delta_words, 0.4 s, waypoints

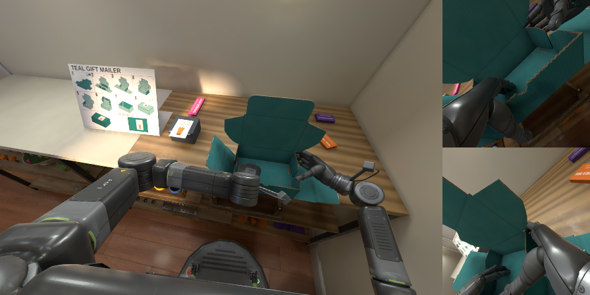R 259 481 319, -98 10 16, 18 20 96, 96, tips 15 -29 113, 21 123 113, 4 123 114, -13 124 111, -29 119 90. L 110 552 268, 2 100 5, -35 6 -94, 96, tips 16 7 123, 21 -106 124, 4 -106 125, -12 -107 122, -28 -104 102. Base. Head 6 48. Camera 1366, 0 77 63, 100 1 0

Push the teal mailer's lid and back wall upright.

R left 2 down 13 near 8 tipaway 4 tipright 1t500500500i500499501m500500500r500500500l500500500 L left 2 down 11 near 3 tipnear 3 tipleft 1 close 1t500501500i500500500m500507503r500500500l500500500 B500500500
